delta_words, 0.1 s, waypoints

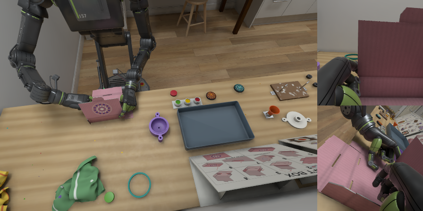R -348 718 415, 21 98 1, 97 -21 9, 34, tips 15 14 112, 15 82 113, 6 44 74, -10 40 66, -22 39 60. L -205 728 388, -52 59 -62, -41 46 79, 30, tips 19 -18 114, 15 -80 120, 6 -45 63, -10 -43 56, -22 -42 51. Base. Camera 749, 0 86 51, 100 0 0

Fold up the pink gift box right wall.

R left 3 tipaway 0 open 1t500498500i500500500m500500501r500500500l500500500 L left 1 down 4 near 1 tipnear 1 tipright 1 close 1t497501500i500502500m500500500r500500500l501501501 B500500500
